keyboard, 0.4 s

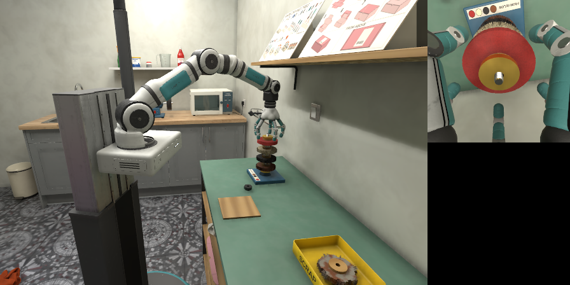R 292 340 1213, 0 100 1, 84 -1 55, 120, tips 0 -68 146, 65 -21 147, 40 55 146, -40 55 146, -65 -21 147. Base. Camera 1413, 0 30 95, 100 0 0

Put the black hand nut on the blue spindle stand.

> r34 x1
